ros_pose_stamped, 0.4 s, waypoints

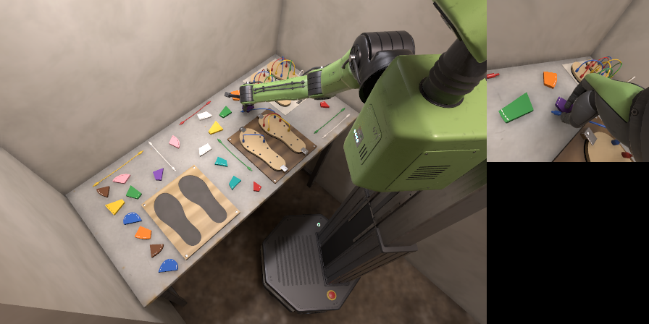R 322 -559 41, 10 0 -99, -33 -94 -4, 2, tips 16 35 123, 16 60 124, 6 44 73, -10 40 65. Base. Camera 392 323 1105, -3 -49 -87, -100 5 1
pose: {position: {x: 0.3222, y: -0.5586, z: 0.0415}, orientation: {x: -0.985, y: 0.167, z: -0.050, w: 0.011}}
gripper: {position: 0.0024}
thumb: {thumb_x: 0.0156, thumb_y: 0.0347, thumb_z: 0.1233}
index: {index_x: 0.0161, index_y: 0.0604, index_z: 0.1244}
middle: {middle_x: 0.0063, middle_y: 0.0439, middle_z: 0.0734}
ring: {ring_x: -0.0099, ring_y: 0.0403, ring_z: 0.0648}
base: {forward: 0.0000, left: 0.0000, turn_left: 0.000}

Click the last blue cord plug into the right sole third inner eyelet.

pose: {position: {x: 0.3207, y: -0.5597, z: 0.0241}, orientation: {x: -0.984, y: 0.167, z: -0.053, w: 0.021}}
gripper: {position: 0.0027}
thumb: {thumb_x: 0.0152, thumb_y: 0.0317, thumb_z: 0.1244}
index: {index_x: 0.0152, index_y: 0.0623, index_z: 0.1248}
middle: {middle_x: 0.0062, middle_y: 0.0438, middle_z: 0.0746}
ring: {ring_x: -0.0100, ring_y: 0.0404, ring_z: 0.0653}
base: {forward: 0.0000, left: 0.0000, turn_left: 0.001}
